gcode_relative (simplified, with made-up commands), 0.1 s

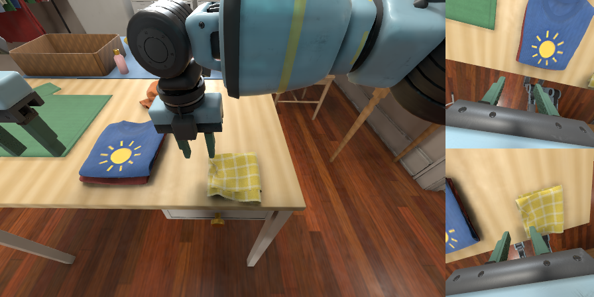R 475 54 891, 0 -8 -100, -4 -100 8, 40. L 429 319 948, 0 0 -100, 0 -100 0, 60. Base. Camera 233 2 1171, 67 1 -74, 2 -100 0

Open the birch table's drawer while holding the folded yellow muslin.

T1 G91 G1 X0.1 Y-15.4 Z-3.0 A1.1 B0.0 C-0.1 S45.2
